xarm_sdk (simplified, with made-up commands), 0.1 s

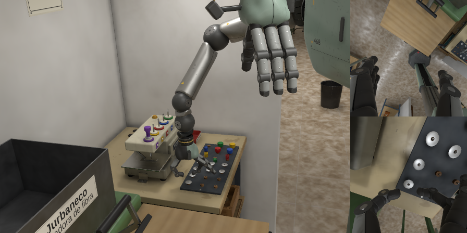R 481 -345 39, 0 0 -100, -100 -2 0, 31, tips 0 -25 129, 23 102 129, 0 23 131, -23 102 129. L 442 301 624, 0 0 -100, 0 -100 0, 126, tips 0 76 145, 23 -74 147, 0 -74 147, -23 -74 147. Base. Camera 678 895 803, -12 -92 -37, -99 16 -7
right.set_servo_cartesian([481.2, -345.2, 38.7, -180.0, -0.2, -88.9])
right.set_gripper_position(208)
right.move_thumb(0.0, -25.1, 128.7)
right.move_index(23.0, 102.3, 128.9)
right.move_middle(0.0, 23.5, 130.7)
right.move_ring(-23.0, 102.3, 128.9)
left.set_servo_cartesian([442.2, 301.1, 623.6, 180.0, 0.1, 0.0])
left.set_gripper_position(850)
left.move_thumb(0.0, 75.7, 144.9)
left.move_index(23.0, -74.1, 146.5)
left.move_middle(0.0, -74.1, 146.5)
left.move_ring(-23.0, -74.1, 146.5)
base.move(0.0, 0.0, 0.0)

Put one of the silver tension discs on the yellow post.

right.set_servo_cartesian([480.5, -344.7, 23.3, -180.0, -0.2, -88.9])
right.set_gripper_position(207)
right.move_thumb(0.0, -25.0, 128.8)
right.move_index(23.0, 101.9, 129.4)
right.move_middle(0.0, 23.6, 130.8)
right.move_ring(-23.0, 101.9, 129.4)
left.set_servo_cartesian([442.6, 301.2, 623.5, 180.0, 0.0, 0.0])
